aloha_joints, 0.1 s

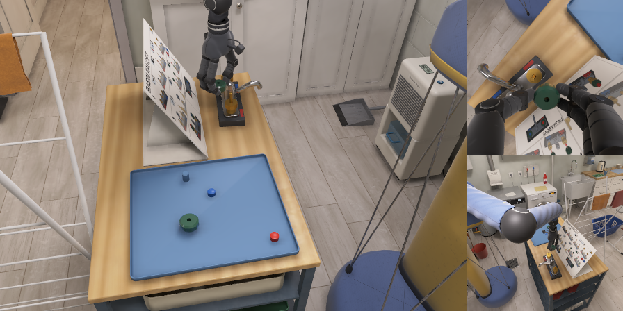R joints 94 75 -116 115 -70 -9 98, 567 -530 149, 0 0 -100, 86 51 0, 37, tips 0 -29 176, 15 29 178, -15 32 178. Torso joints 918. Camera 881 475 837, -25 -68 -69, -94 34 0
[1.648, 1.310, -2.022, 2.012, -1.220, -0.149, 1.704, 0.24, 0.000, -0.029, 0.176, 0.015, 0.029, 0.178, -0.015, 0.032, 0.178, 0.918]

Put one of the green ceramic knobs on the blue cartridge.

[1.656, 1.403, -2.001, 2.006, -1.249, -0.139, 1.653, 0.15, 0.000, -0.015, 0.172, 0.015, 0.017, 0.174, -0.015, 0.019, 0.175, 0.918]
